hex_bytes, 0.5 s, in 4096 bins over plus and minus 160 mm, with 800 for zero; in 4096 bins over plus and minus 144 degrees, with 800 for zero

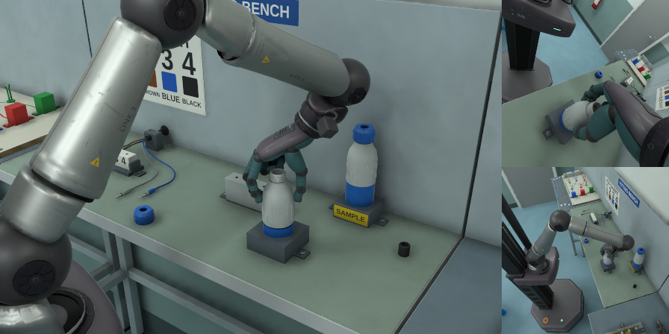R 32 493 855, 0 100 0, -99 0 13, 52, tips 15 9 124, 24 77 125, 6 77 125, -10 40 64, -21 40 58. Base. Camera 604, -1 45 89, 100 3 0

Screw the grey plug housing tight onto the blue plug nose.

7E27F280F8037FBAF29E37FE8317F28017C97F980B7D77F78017FE7CA80580E7E2800800800
